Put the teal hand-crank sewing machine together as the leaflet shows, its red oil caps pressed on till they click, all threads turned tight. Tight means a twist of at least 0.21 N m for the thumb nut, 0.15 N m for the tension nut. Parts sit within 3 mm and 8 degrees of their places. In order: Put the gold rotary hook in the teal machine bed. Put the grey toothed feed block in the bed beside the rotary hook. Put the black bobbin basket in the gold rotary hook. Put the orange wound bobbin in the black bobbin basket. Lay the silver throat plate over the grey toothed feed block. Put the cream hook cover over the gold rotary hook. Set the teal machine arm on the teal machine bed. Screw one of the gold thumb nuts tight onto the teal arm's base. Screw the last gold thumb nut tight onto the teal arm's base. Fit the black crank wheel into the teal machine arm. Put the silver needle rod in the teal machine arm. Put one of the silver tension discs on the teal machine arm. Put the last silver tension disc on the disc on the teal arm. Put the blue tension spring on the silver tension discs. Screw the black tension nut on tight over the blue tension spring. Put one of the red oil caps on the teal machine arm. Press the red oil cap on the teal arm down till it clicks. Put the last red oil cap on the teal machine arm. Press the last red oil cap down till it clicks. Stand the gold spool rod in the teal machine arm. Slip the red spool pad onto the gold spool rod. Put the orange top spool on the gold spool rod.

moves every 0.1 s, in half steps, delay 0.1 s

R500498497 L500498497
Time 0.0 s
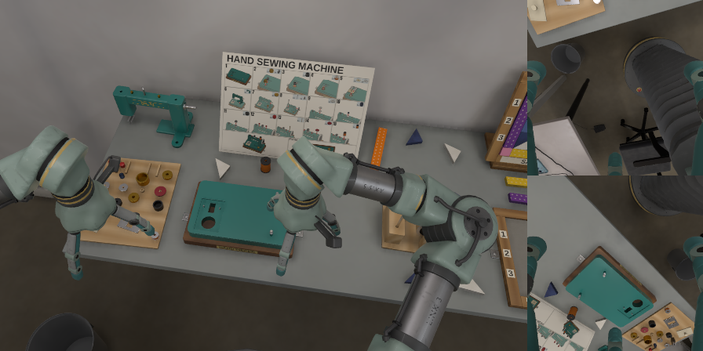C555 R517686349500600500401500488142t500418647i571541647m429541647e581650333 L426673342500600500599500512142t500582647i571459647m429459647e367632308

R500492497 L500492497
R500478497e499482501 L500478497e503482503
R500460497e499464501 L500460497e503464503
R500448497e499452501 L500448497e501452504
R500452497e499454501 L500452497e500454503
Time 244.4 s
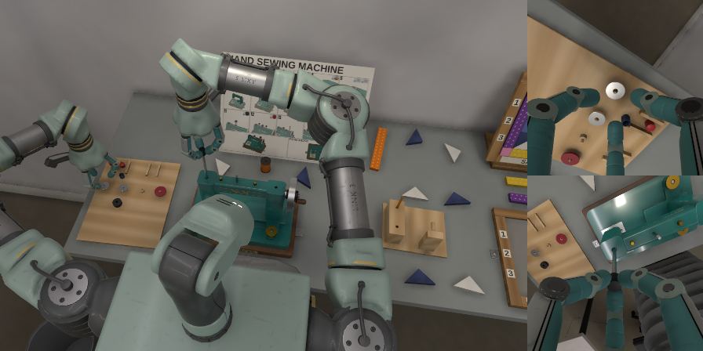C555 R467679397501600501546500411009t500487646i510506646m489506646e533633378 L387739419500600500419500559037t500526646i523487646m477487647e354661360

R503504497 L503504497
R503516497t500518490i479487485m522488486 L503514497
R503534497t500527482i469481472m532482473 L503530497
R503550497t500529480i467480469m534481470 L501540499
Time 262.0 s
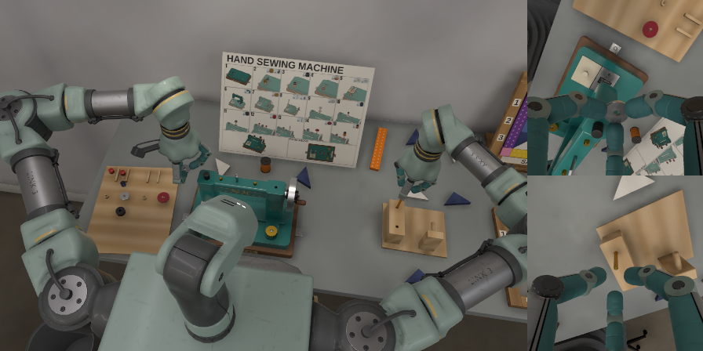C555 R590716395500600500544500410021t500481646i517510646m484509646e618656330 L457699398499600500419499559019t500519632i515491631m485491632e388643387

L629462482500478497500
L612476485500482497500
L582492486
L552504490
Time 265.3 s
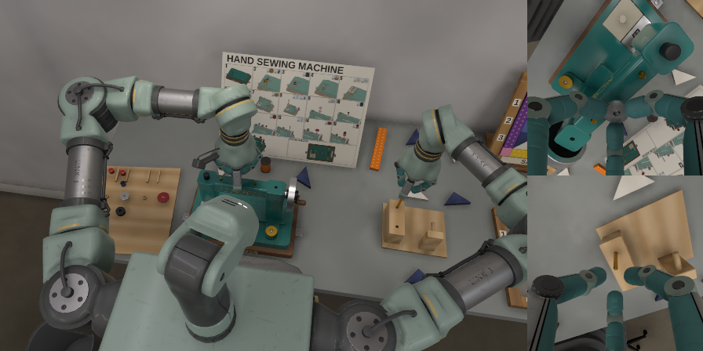C555 R591716395500600500544501410021t500481646i517510646m484509646e618656330 L485701394499600500411499545019t500519632i515491631m485492632e415646396

L499532499
L499524499t500498499i498502499m503502498
L497512497t500499500i499501500m501501500
Lt500501500i501500500m499500500
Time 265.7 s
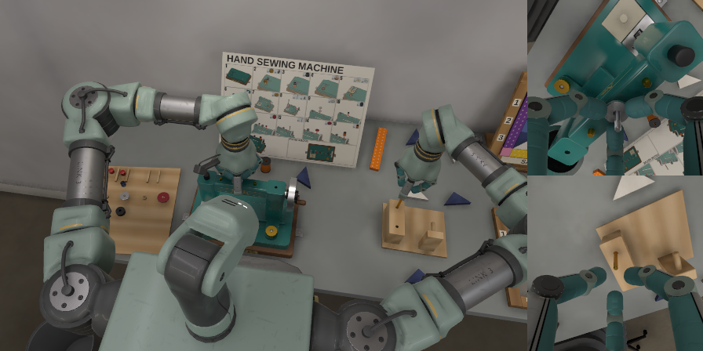C555 R591716395500600500544501410021t500481646i517510646m484509646e618656330 L485706394499600500411499545019t500519632i515491631m485492632e415649396

Lt500502500i502499500m498499500
Lt500503500i503498500m497498500
Lt500502500m496498500
hold
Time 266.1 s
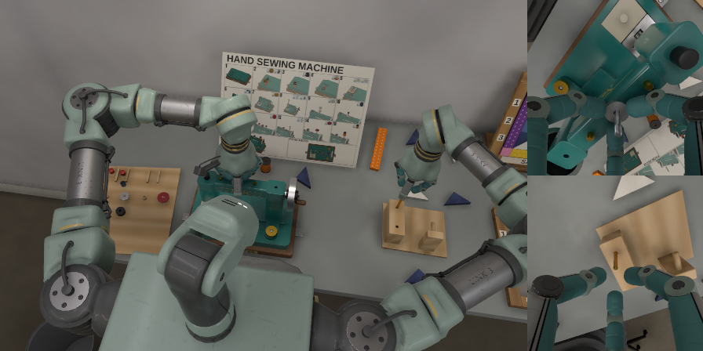C555 R591716395500600500544501410021t500481646i517510646m484509646e618656330 L485707394499600500411499545023t500521632i516491632m484491632e415649396

Li502499500
Li501499501
hold
Lm500499501
L499492499
L499482499
L499464499
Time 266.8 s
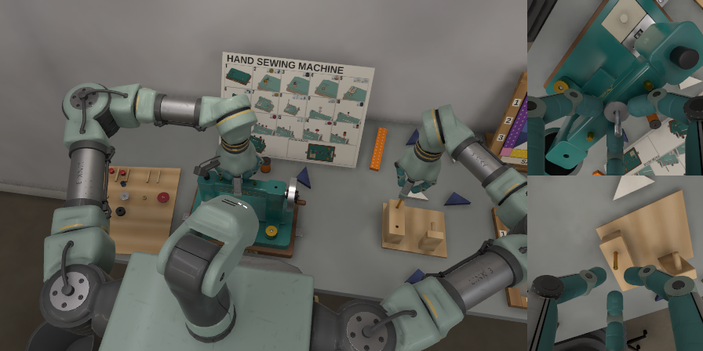C555 R591716395500600500544501410021t500481646i517510646m484509646e618656330 L485707394499600500411499545028t500522632i519489633m481489633e415649396

L497448497
L497434497
L497430497
L497438497
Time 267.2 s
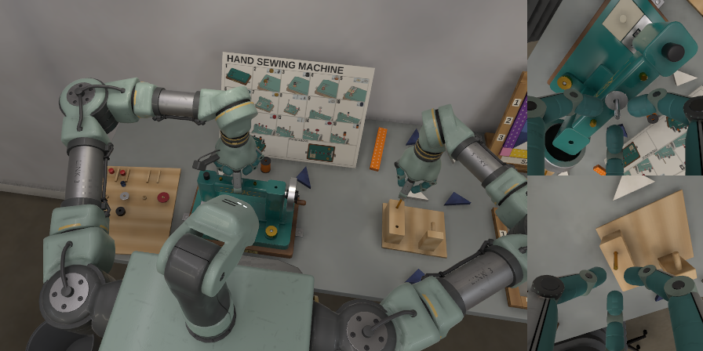C555 R591716395500600500544501410021t500481646i517510646m484509646e618656330 L485701394499600500411499545028t500522632i519489633m481489633e415645396

L497454497
L497472497
hold
hold
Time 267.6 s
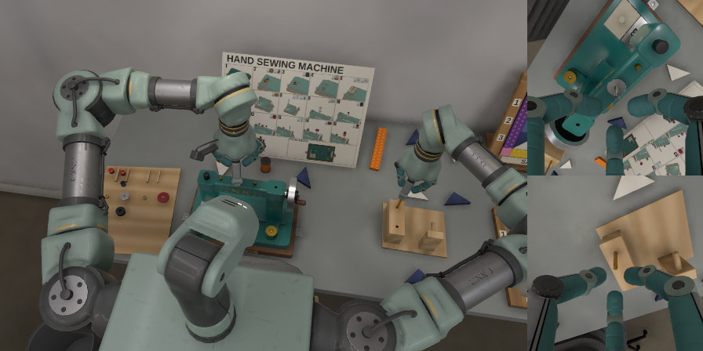C555 R591716395500600501544501410021t500481646i517510646m484509646e618656330 L485693394499600500411499545028t500522632i519489633m481489633e416639395

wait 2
Lt500503503i502499502m498499502
Lt500515511i513492510m487493510
Lt500537517i532482516m468482516
Lt500551512i545474512m455474512
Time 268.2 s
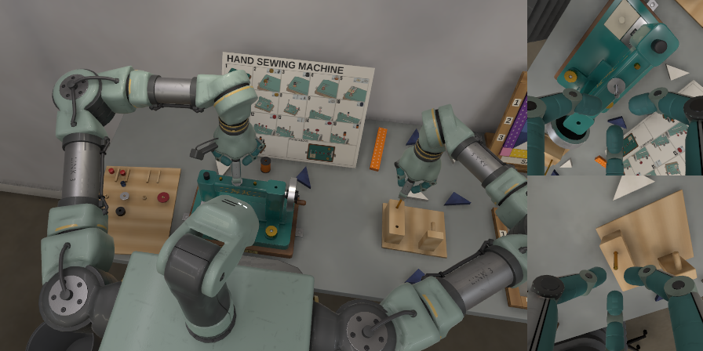C555 R591716395500600500544501410021t500481646i517510646m484509646e618656330 L485692394499600500411499545043t500530639i525485639m475485639e416639395

Li540477504m460477504
Lt500527498
Lm489494497
Lt500506498i504498499
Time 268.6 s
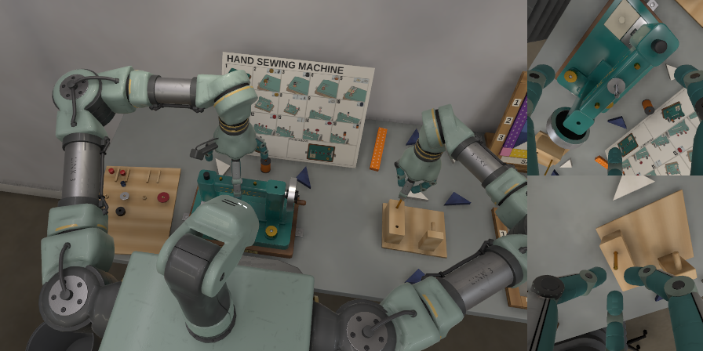C555 R591716395500600500544501410021t500481646i517510646m484509646e618656330 L485692394499600500411499545138t500576648i567461648m433461648e416639395

Lt500502499
L493496499t500490500i493504500m507504500
L484494501t500487500i489506500m511506500
L467498504500498500500i490506500m510506500
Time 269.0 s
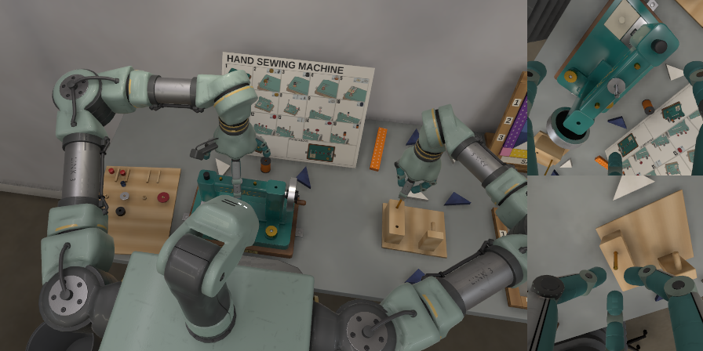C555 R591716395500600500544501410021t500481646i517510646m484509646e618656330 L485692394499600500411499545142t500580647i570460647m430460647e416639395

L443506508500496500500t500492499i491505499m509505499
L419522513500490500500t500495500i490506500m510506500
L398536517501486499500t500495500i490506500m510506500
L384550519501482499500t500495500i490506500m511506500
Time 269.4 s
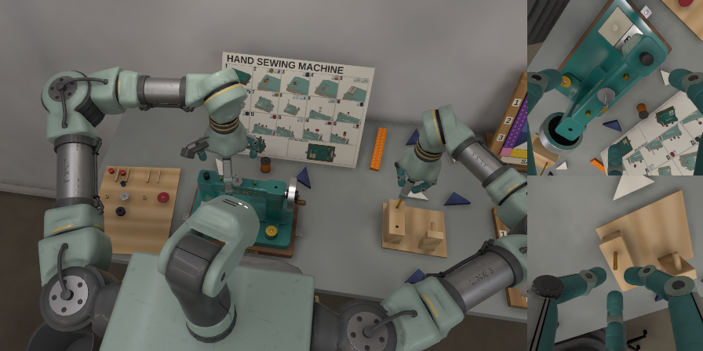C555 R591716395500600500544501410021t500481646i517510646m484509646e618656330 L479693395499600500410499544114t500566647i556468647m444468647e409640393

L377558521500482500500t500493500i490506500m510506500
L374564521500482500500t500492500i490506500m510506500
L374566521500480500500t500492500i490506500m510506500
L377568521500480500500t500492500i490506500m510506500
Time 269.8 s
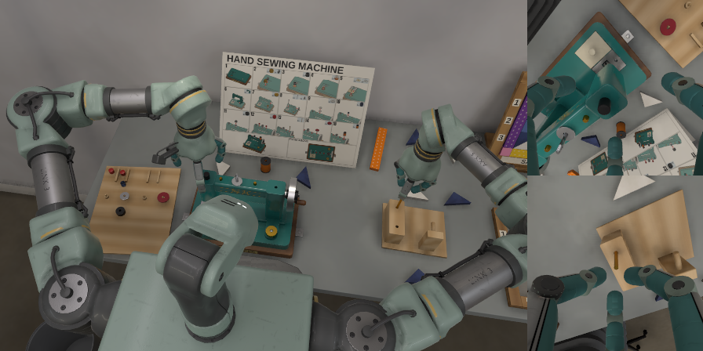C555 R590716395500600501544501410021t500481646i517510646m484509646e618656330 L461702399500600500406500535091t500559647i544475647m456475647e391646389

L377570521500480500500t500492500i490506500m510506500
L377572521500480500500t500491500i489506500m510506500
L377574521500480500500t500489500i489506500m511506500
L377574521500480500500t500488500i490506500m510506500
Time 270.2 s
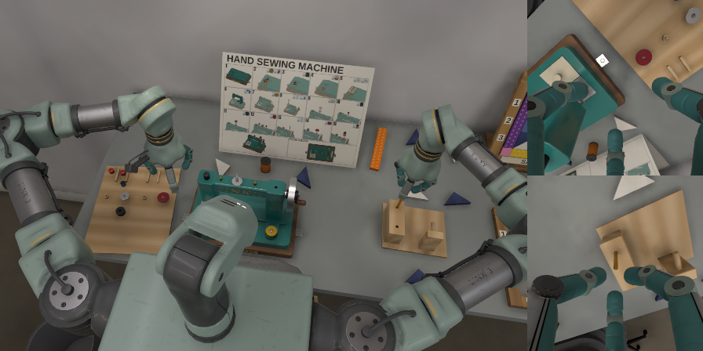C555 R590716395500600501544501410021t500481646i517510646m484509646e618656330 L442713403500600500403500525067t500549647i533481647m467481647e375654380

L378576519500480500500t500488500i495503500m505503500
L381574519501480501500t500487500i496502500m504502500
L383576518501480501500t500494500
L391570518501482501500t500497499i493504498m507504498
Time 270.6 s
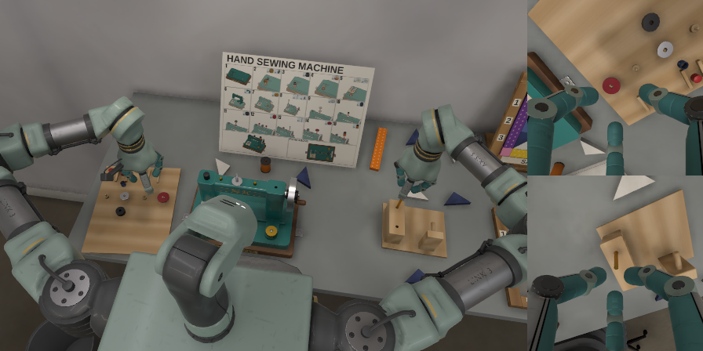C555 R590716395500600500544501410021t500481646i517510646m484509646e618656330 L423725407501600500401501514044t500534647i524486647m476486647e363660370

L402564515500484500500t500496500i499500500m501500500
L422552513t500496499i497502499m503502499
L445538507500494500500t500493498i495503498m505503498
L467522504t500499500i501500500m499500500
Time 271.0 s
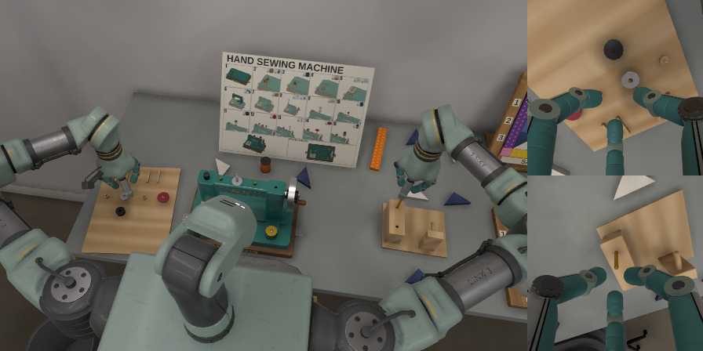C555 R590715395500600500544500410021t500481646i517510646m484509646e618656330 L407736410500600500400501505035t500528647i521488646m479488646e356665362

L484510501501498501500t500499501i503498501m497498501
hold
hold
hold
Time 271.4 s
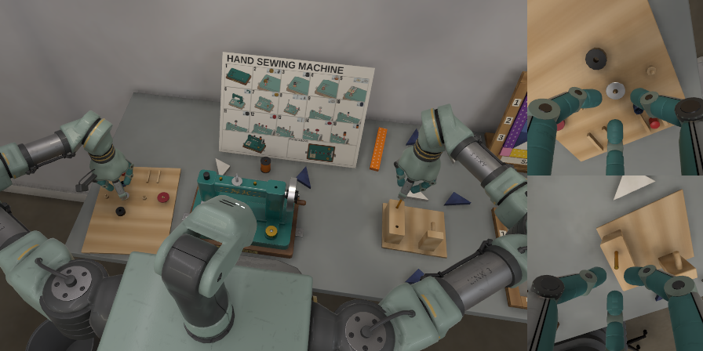C555 R590716395500600500544500410021t500481646i517510646m484509646e618656330 L403739411500600500400500504035t500526647i522487646m478487646e355666360

hold
hold
hold
L503496497
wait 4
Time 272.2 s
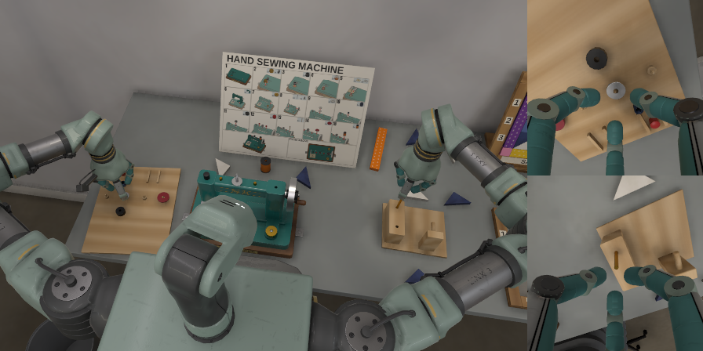C555 R590716395500600500544500410021t500481646i517510646m484509646e618656330 L403739410500600500400500503036t500526647i522487647m477487647e355666360

L500506500
L500518500
L500532500e510508513
L499542499e508516509
L499542499e508516509
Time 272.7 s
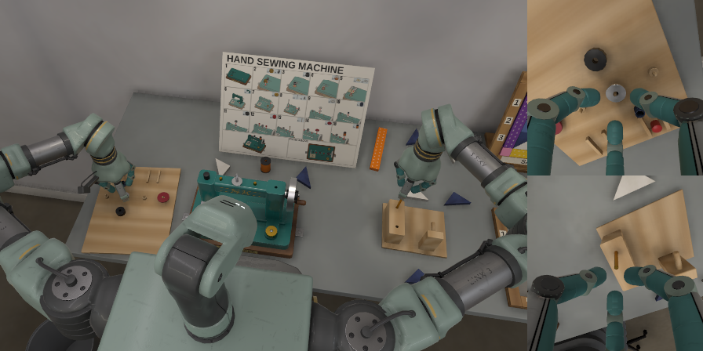C555 R590716395500600501544501410021t500481646i517510646m484509646e618656330 L403742411500600500400500504036t500526647i522487647m477487647e355667361

L500534497e510514510
L500526497e507512507
L500520497t500495500i496502500m504502500
L500514497t500489500i490506500m510506500
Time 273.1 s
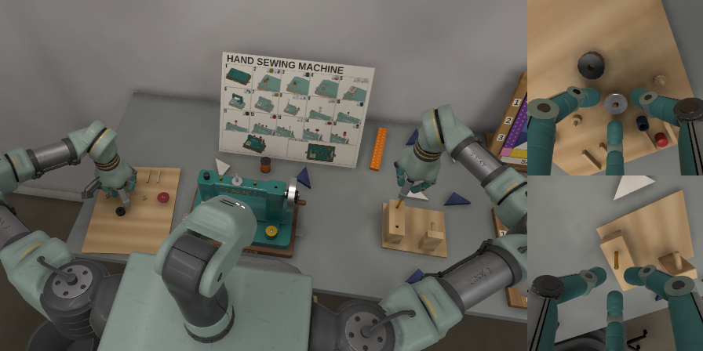C555 R590716395500600500544500410021t500481646i517510646m484509646e618656330 L403748411500600500400500503036t500526647i522487647m477487647e356668362

Lt500496498i495503498m505503498
Lt500497500i498501500m502501500
Lt500498499i498501499m501501499
Lt500492498i492505497m508505497
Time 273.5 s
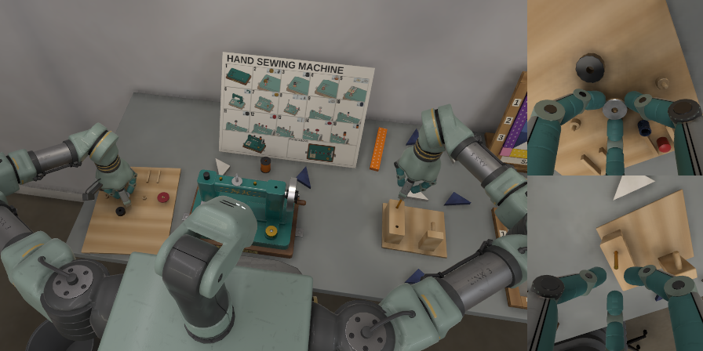C555 R590716395500600500544500410021t500481646i517510646m484509646e618656330 L403749411500600500400500503024t500520646i517490646m483490646e356669362

Lt500488495i486508493m514508493
Lt500486494i483510491m517510491
Lt500487494i484508492
hold
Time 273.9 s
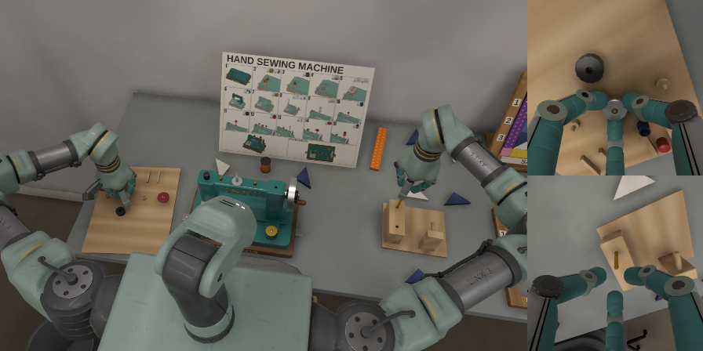C555 R590716395500600500544500410021t500481646i517510646m484509646e618656330 L403749411500600500400500503019t500517646i515492646m484491646e356669362

hold
L500492497
L501484499
L508474497
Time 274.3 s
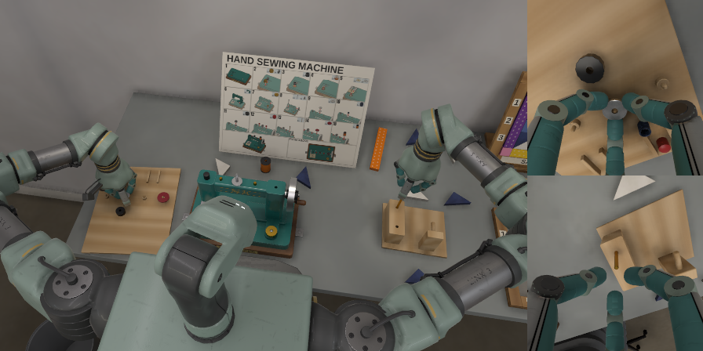C555 R590716395500600500544500410021t500481646i517510646m484509646e618656330 L403749411500600500400500504019t500517646i515492646m484491646e356669362

L518464496
L540448492500504500500
L559434486500506500500
L581416482500510500500
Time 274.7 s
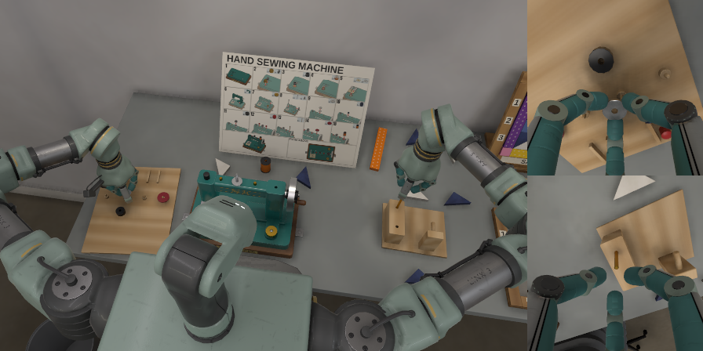C555 R590715395500600500544500410021t500481646i517510646m484509646e618656330 L407744410500600500400500504019t500517646i515492646m484491646e357668362

L595404479500512500500i484506492
L606396479500514500500
L609394476500514500500
L612394476500516500500
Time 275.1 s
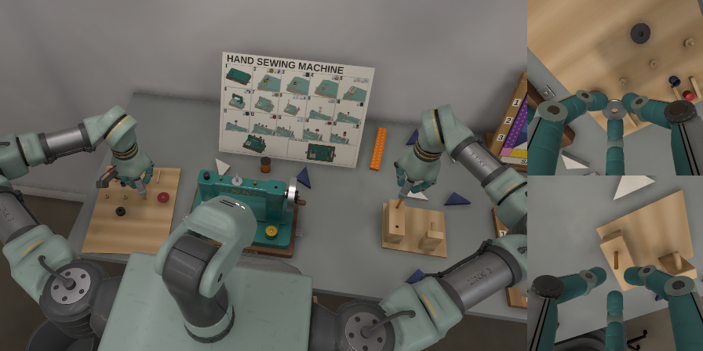C555 R590716395500600500544500410021t500481646i517510646m484509646e618656330 L421729407500600500401500511019t500517646i515491646m484491646e361663368

L613396475500516500500e572442564
L615398473499516499500e580442564
L616398475499514499500
L617400473499514499500
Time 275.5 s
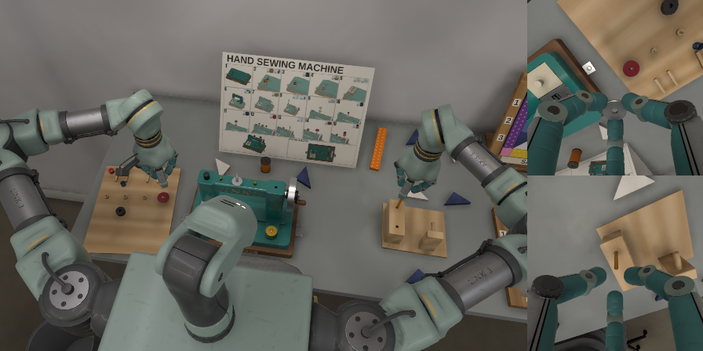C555 R590716395500600500544500410021t500481646i517510646m484509646e618656330 L439713404500600500402500519019t500516646i515491646m484491646e371655378

L619404475500514500500
L620408473500514500500
L623412473500514500500
L627420472500514500500
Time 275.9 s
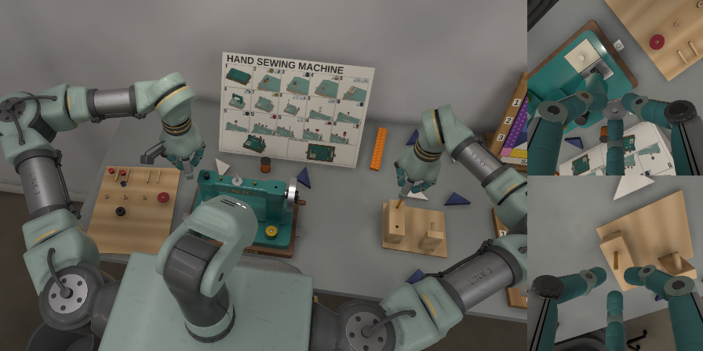C555 R590716395500600500544500410021t500481646i517510646m484509646e618656330 L458699400500600500404500526019t500516646i515491646m484491646e386646386

L629432471500514500500
L620458473500514500500
L603486476
L571508483499508499500
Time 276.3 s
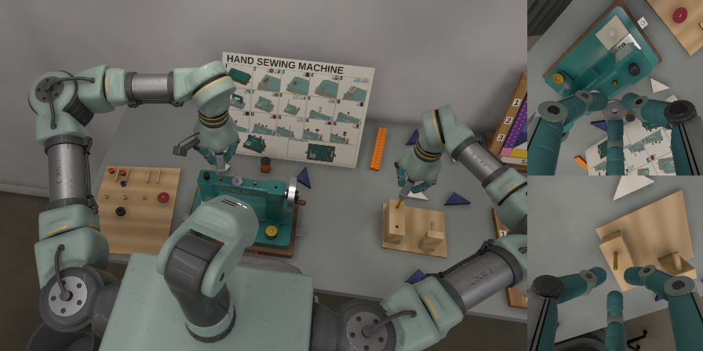C555 R591716395500600500544501410021t500481646i517510646m484509646e618656330 L480689396499600500406499534019t500516646i515491646m484491646e410637393

L542520489500504497500
L517518494
hold
hold
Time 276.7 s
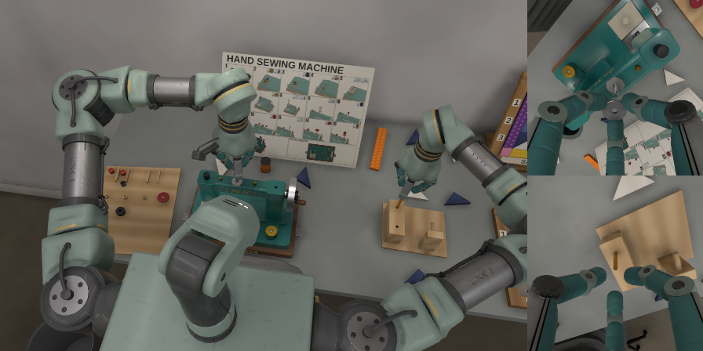C555 R591716395500600500544500410021t500481646i517510646m484509646e618656330 L485692394500600500407500536019t500516646i515491646m484491646e415639394

hold
hold
hold
hold
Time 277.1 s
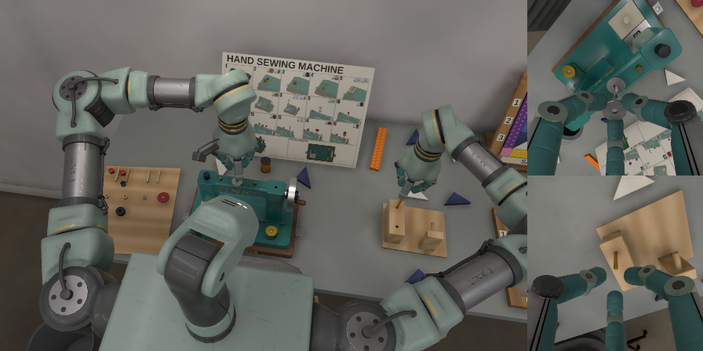C555 R591716395500600501544501410021t500481646i517510646m484509646e618656330 L485692394500600500407500536019t500516646i515491646m484491646e415640395

L496498499
L493498499
hold
hold
hold
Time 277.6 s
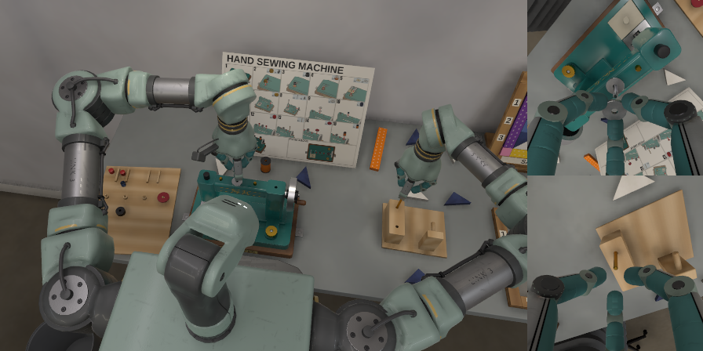C555 R591716395500600500544501410021t500481646i517510646m484509646e618656330 L485692394500600500407500536019t500516646i515491646m484491646e415640395

hold
L497504497
L496510496t499489495i484506493m518509491
L496520496
L494526497
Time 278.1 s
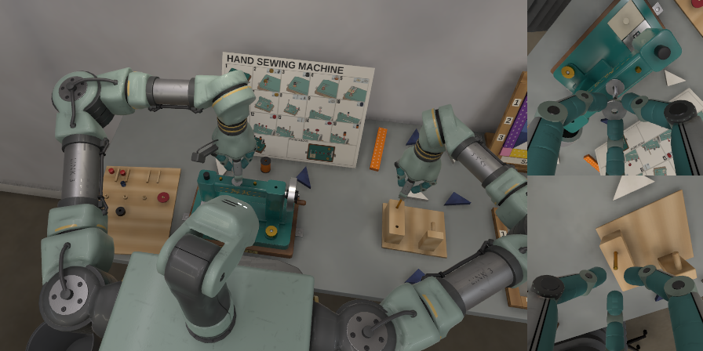C555 R591716395500600500544501410021t500481646i517510646m484509646e618656330 L485693394500600500407500536019t500516646i515491646m484491646e415640395

L494524497
L497520497
L497514497
L497510497
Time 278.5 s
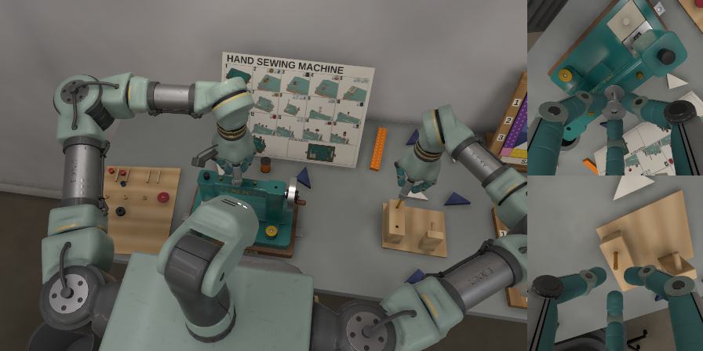C555 R591716395500600500544501410021t500481646i517510646m484509646e618656330 L484697394500600500407500536019t500516646i515490646m484490646e414643395

L497506497
hold
hold
hold
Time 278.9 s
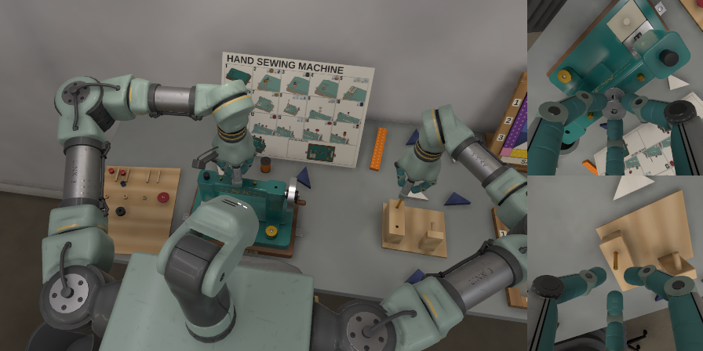C555 R591716395500600500544501410021t500481646i517510646m484509646e618656330 L484698394500600500407500536019t500516646i515490646m484490646e414644395

L499504499
L499510499
L497518497
L497522497
L497522497
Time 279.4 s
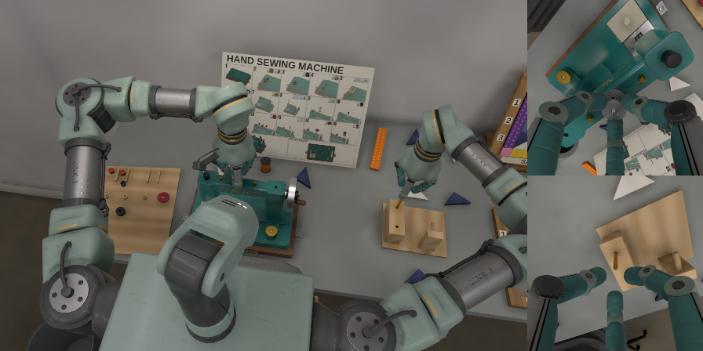C555 R591716395500600500544501410021t500481646i517510646m484509646e618656330 L485700394500600500407500536019t500516646i514490646m484490646e414645395

L497516497t499492497i488505494m514507493
Lt500497499i496502498m505502498
Lt500501500i501500500m499500500
Lt500502500i502499500m498499500
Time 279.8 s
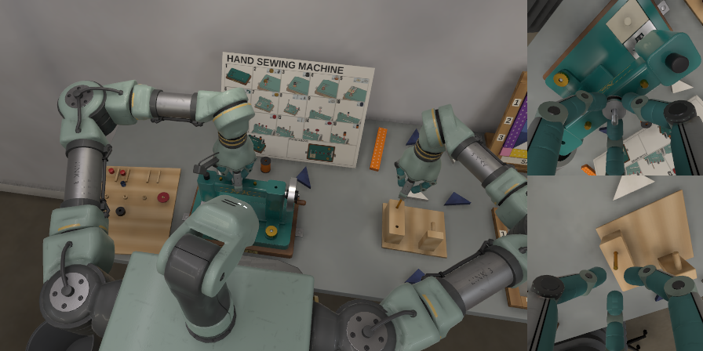C555 R591716395500600500544501410021t500481646i517510646m484509646e618656330 L484703394500600500407500536020t500517646i515490647m483490647e414647396

L499498499t500503500i502498500m497499500
Lt500503500i503498500m497498500
hold
Lt500503500m499499500
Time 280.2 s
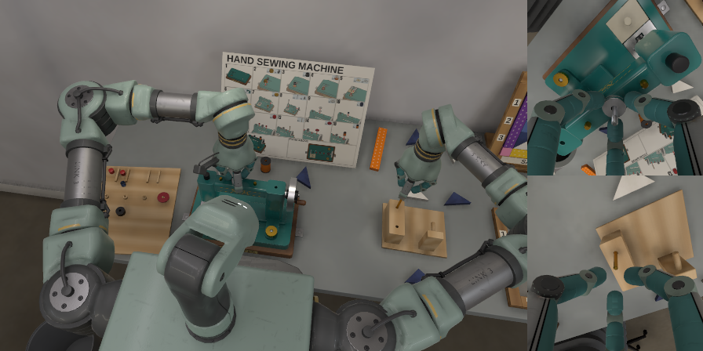C555 R591716395500600500544501410021t500481646i517510646m484509646e618656330 L485703394500600500407500536027t500520646i518488647m480489647e414648396

Li502500500
L497498497t500502500
hold
Lt500501500
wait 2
L497496497
L497488497
L497478497
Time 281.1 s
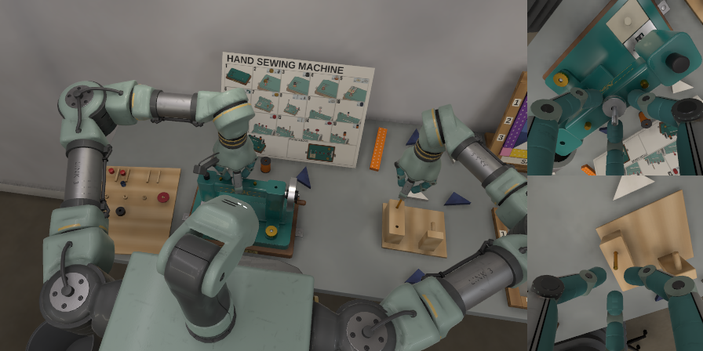C555 R591716395500600500544501410021t500481646i517510646m484509646e618656330 L485703394500600500407500536031t500523646i520488647m479488647e414648396

L499460499
L496448499t500496500i496502500m504502500
L490444501i496503500m504503500
L476452504500502500500t500496500m504503500
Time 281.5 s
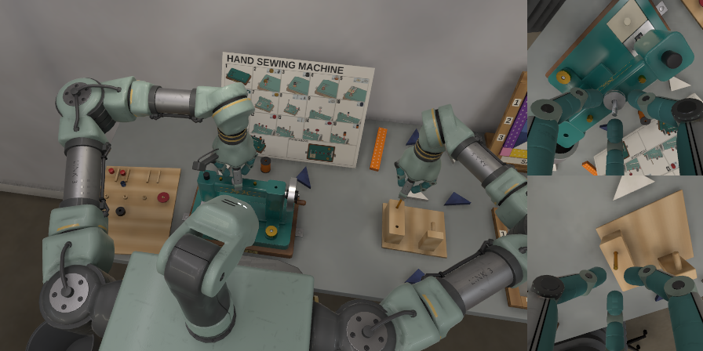C555 R591716395500600500544501410021t500481646i517510646m484509646e618656330 L485699394500600500407500536030t500523646i520488647m480488647e414645395

L448466513500508500500t500497499i495503498m505503498
L419482521500514500500t500499500i499500500m501501500
L390500531500522500500
L373516536500526500500
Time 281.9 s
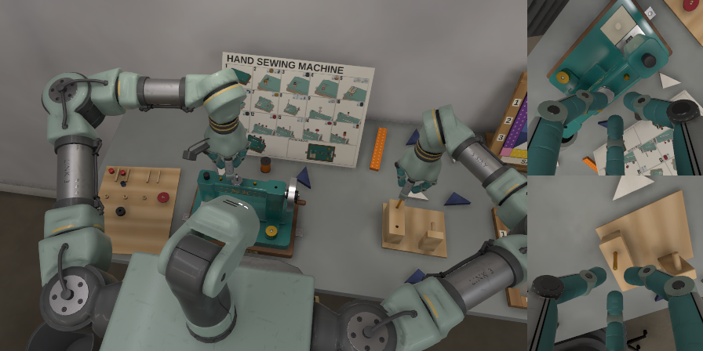C555 R591716395500600501544501410021t500481646i517510646m484509646e618656330 L479693396500600500408500539019t500519646i515491646m485491646e408640393

L364530539500530500500
L361540539501532501500
L363548541501532501500
L364552539501532501500
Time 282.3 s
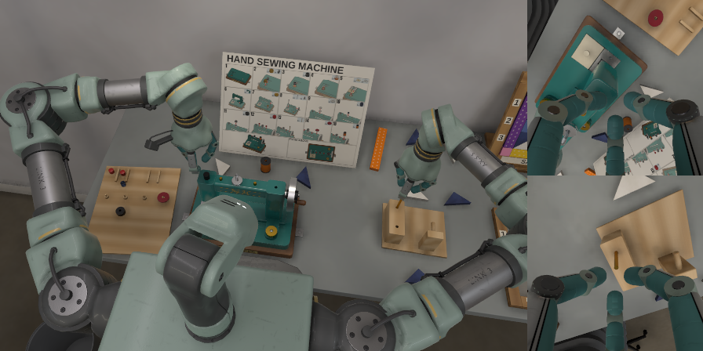C555 R590716395500600501544501410021t500481646i517510646m484509646e618656330 L459697403500600500415500552021t500519646i516491647m484491647e390642387

L367558539500532500500
L368562538500532500500
L370566536500530500500
L373570536501530501500
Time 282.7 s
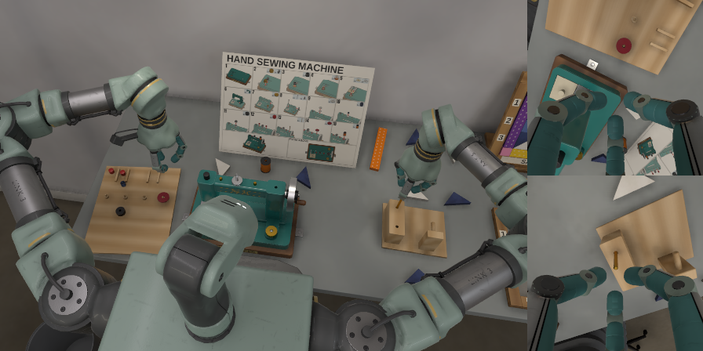C555 R590716395500600501544501410021t500481646i517510646m484509646e618656330 L438706409500600500425500566021t500519646i516491647m484491647e374647379

L374576535501532501500
L378580534501532501500
L383586532501532501500
L392590531501530501500
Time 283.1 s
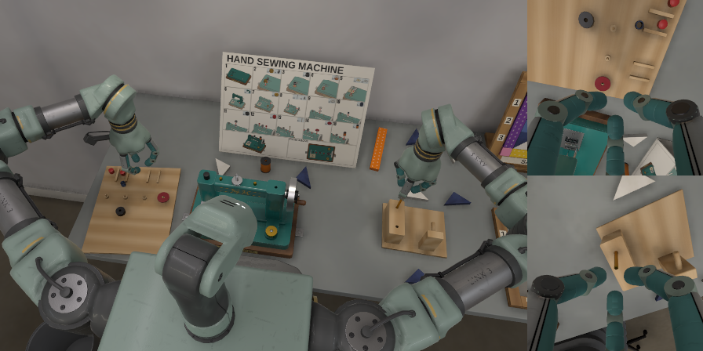C555 R590716395500600500544501410021t500481646i517510646m484509646e618656330 L419717415500600500437500578021t500519646i516491647m484491647e364652371

L408590527501528501500
L426584520501522501500
L450568513501516501500
L470548507
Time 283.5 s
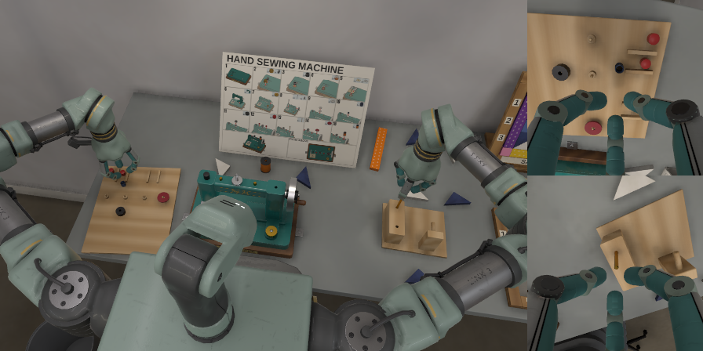C555 R590716395500600500544500410021t500481646i517510646m484509646e618656330 L403732420500600500450500586021t500519646i516491647m484491647e359658366

L486528503
hold
L499502499500500500500
hold
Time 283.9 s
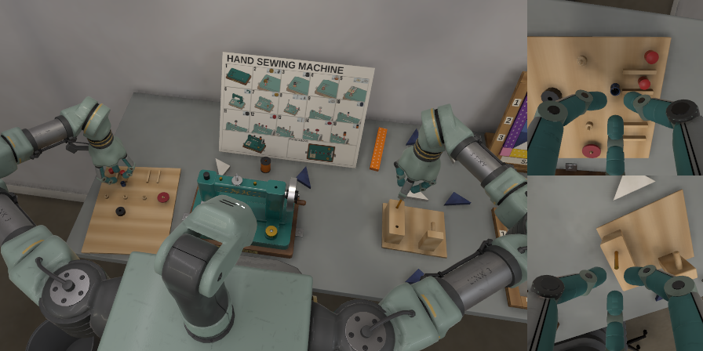C555 R590716395500600500544500410021t500481646i517510646m484509646e618656330 L400738421500600500453500588021t500519646i516491647m484491647e359661366

hold
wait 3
L503496497
hold
hold
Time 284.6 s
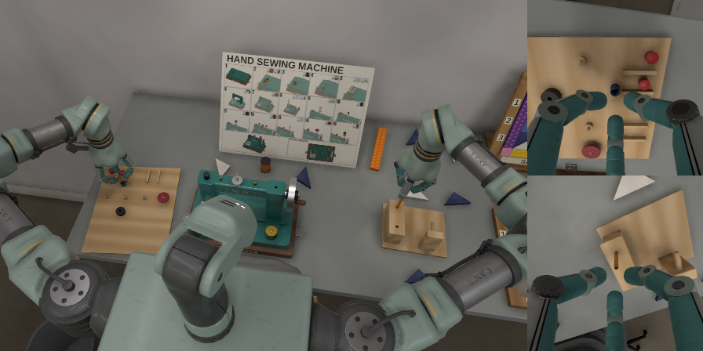C555 R590716395500600500544500410021t500481646i517510646m484509646e618656330 L400738421500600500453500588021t500519646i516491647m484491647e359661366

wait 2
L501506499
L501516499
L503534497
L501544496e510518510
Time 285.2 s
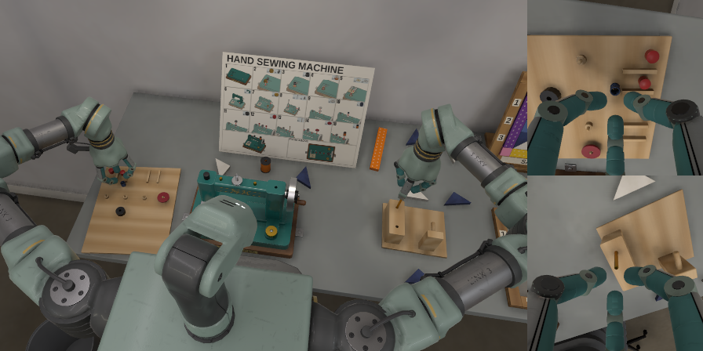C555 R590716395500600500544500410021t500481646i517510646m484509646e618656330 L400739421500600500453500588021t500519646i516491647m484491647e359662366

L500544497e511516511
L500534497
L500526497
L500520497t500496500i496502500m504502500
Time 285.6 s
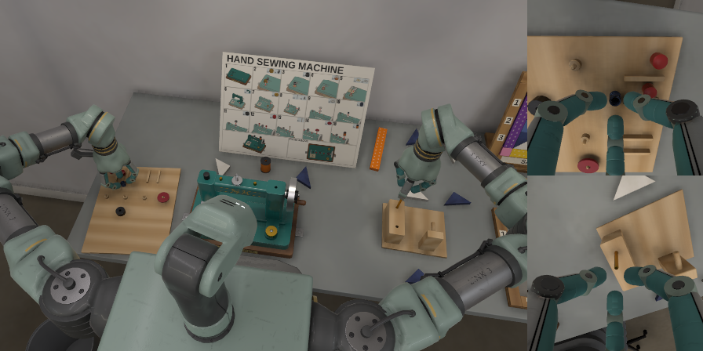C555 R590716395500600500544500410021t500481646i517510646m484509646e618656330 L400746421500600500453500588021t500519646i516491647m484491647e360664367

L500514497i496503500m505502500
Lt500496500i495503500m505502500
Lt500496500i495503500m505503500
Lt500496500i495503500m505503500
